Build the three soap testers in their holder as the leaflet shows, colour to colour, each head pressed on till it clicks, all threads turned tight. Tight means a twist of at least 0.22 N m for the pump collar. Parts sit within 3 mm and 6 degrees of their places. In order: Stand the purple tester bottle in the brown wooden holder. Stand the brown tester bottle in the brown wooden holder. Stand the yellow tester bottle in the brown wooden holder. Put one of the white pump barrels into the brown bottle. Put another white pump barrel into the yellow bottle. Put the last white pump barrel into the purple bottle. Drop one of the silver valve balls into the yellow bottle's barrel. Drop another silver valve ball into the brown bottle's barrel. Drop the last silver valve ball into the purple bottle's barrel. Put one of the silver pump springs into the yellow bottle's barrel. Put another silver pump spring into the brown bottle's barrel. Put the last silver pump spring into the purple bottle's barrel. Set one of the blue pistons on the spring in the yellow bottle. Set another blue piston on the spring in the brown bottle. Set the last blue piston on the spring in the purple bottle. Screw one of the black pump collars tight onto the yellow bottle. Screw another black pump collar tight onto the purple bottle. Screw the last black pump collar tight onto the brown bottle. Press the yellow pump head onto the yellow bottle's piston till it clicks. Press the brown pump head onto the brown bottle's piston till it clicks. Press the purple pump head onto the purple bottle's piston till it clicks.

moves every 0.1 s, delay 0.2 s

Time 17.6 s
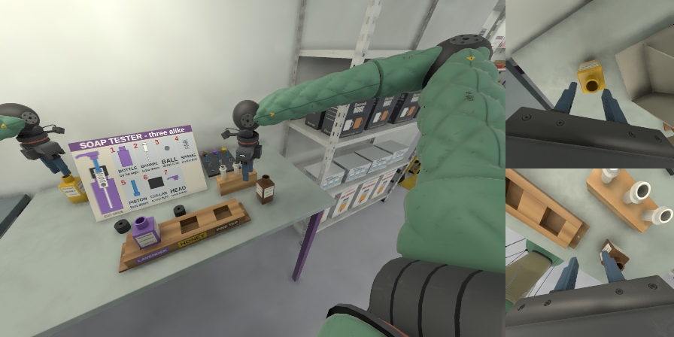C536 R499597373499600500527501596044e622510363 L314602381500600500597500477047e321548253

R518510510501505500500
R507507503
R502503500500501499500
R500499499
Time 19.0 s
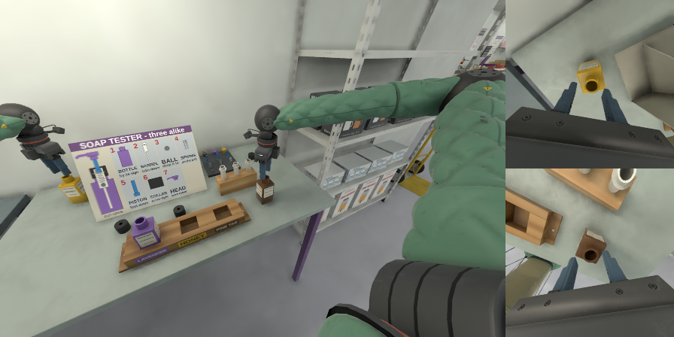C536 R513602382500600500540500592047e636524359 L314602381500600500597500477047e321549253

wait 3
R502507499e497511506
R503515499e500519507
R503520499e496517508
R501518499
R500510499
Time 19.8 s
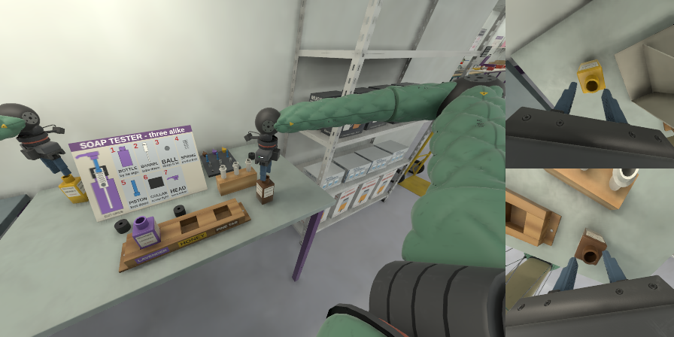C536 R514605382500600500540500592047e637528360 L314602381500600500597500477047e321549254

R500503499
hold
R501498499500500500480
hold
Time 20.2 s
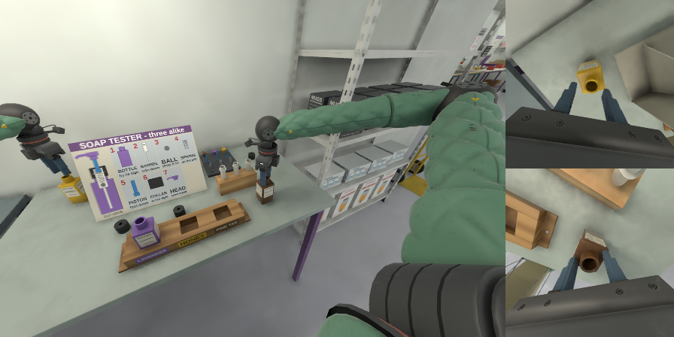C536 R514611382500600500540500592047e636531360 L314602381500600500597500477047e321548253

R500498499
hold
hold
hold
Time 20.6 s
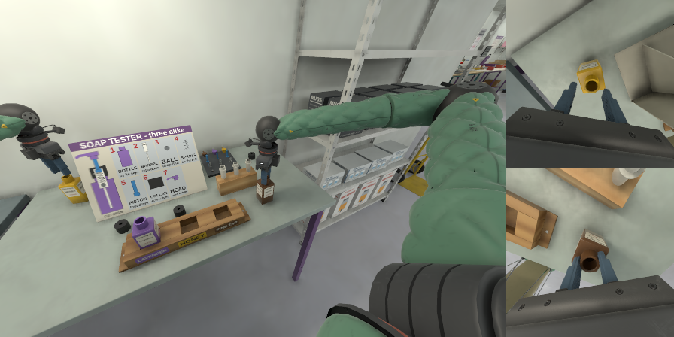C536 R514611382500600500540500592031e637531360 L314602381500600500597500477047e321548253

R500499499500500500495
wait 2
R500487498
R496476496
R481470486e481482510
R465471475500501500500e465474518
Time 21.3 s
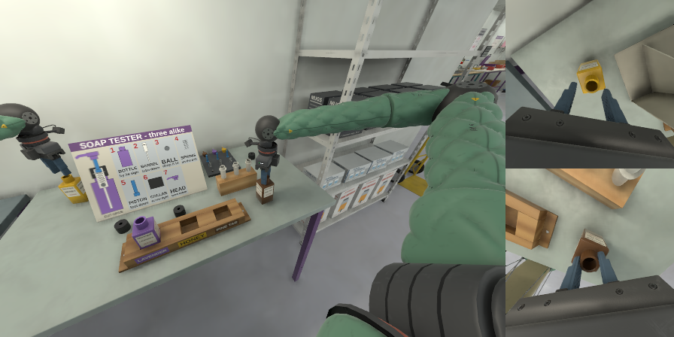C536 R514609382500600499540500592030e637530360 L314602381500600500597500477047e321548253

R454476468500502500500e454471523
R449481465e446473525
R448486464500501500500e442475525
R450490465500502500500e440479523
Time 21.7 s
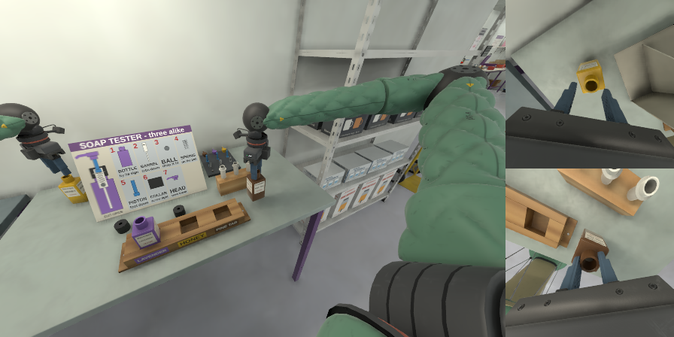C536 R502598374500600500541500591030e626521365 L314601381500600500597500477047e321548254

R452494466e440480520
R459498471500501501500e447486516
R473504480500501501500
R488509490
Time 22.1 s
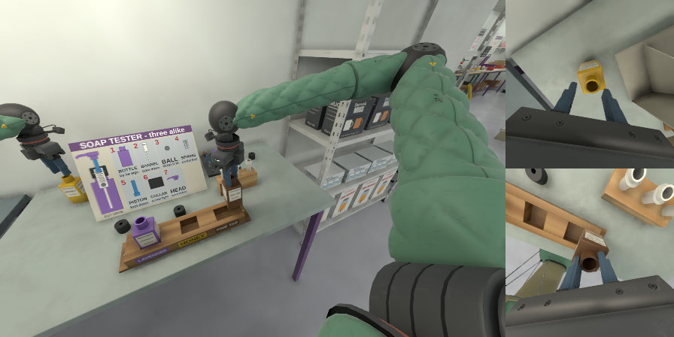C536 R481594359501600500543500590030e603510373 L314602381500600500597500477047e322548253

R498507497
hold
R502499500
hold
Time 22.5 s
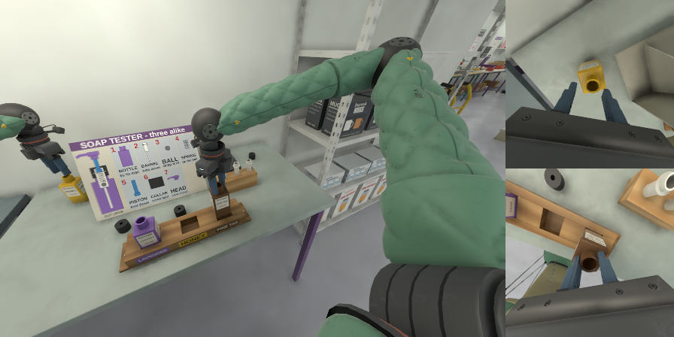C536 R473597354500600500544500590030e593509376 L315602381500600500597500477047e322548253

hold
hold
hold
hold
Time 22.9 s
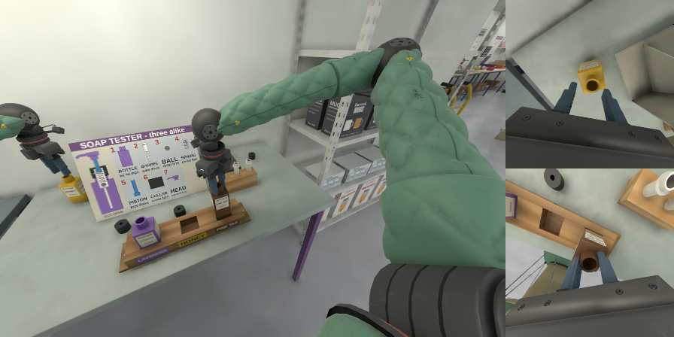C536 R473597354500600500544500590030e593509376 L314602381500600500597500477047e322548253

hold
hold
R503499500
hold
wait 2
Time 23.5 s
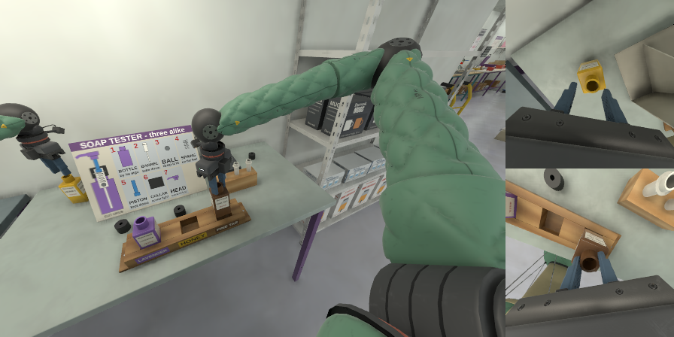C536 R473597354500600500544500590030e593509376 L314602381500600500597500477047e322548253

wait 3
R502505499
R502513499
R501517499
R501517500
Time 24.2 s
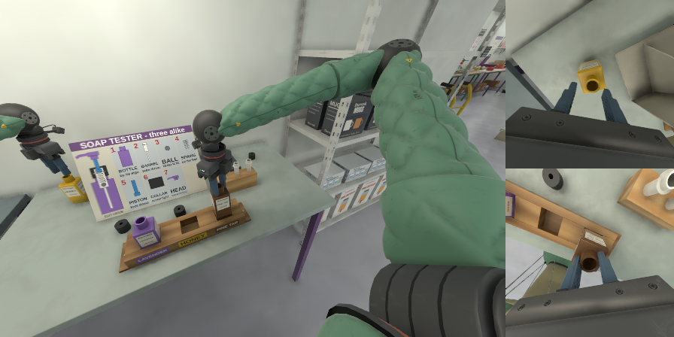C536 R474598354500600500544500590030e593509376 L314602381500600500597500477047e322548253

R501517499e492509506
R501514499
R501508499
hold
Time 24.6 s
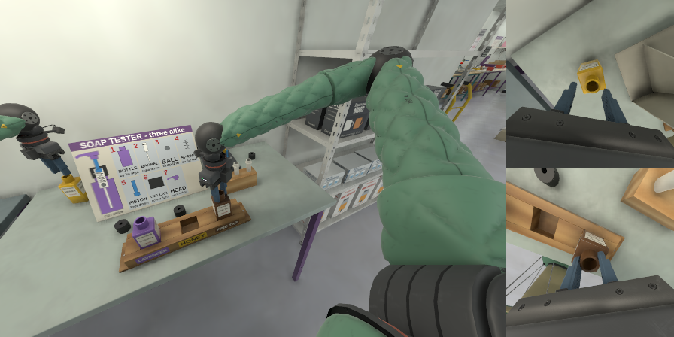C536 R474607354500600500544500590030e592513378 L314602381500600500597500477047e322548253

hold
hold
R502499499500500500514 L504506499
L506515499
L505519500
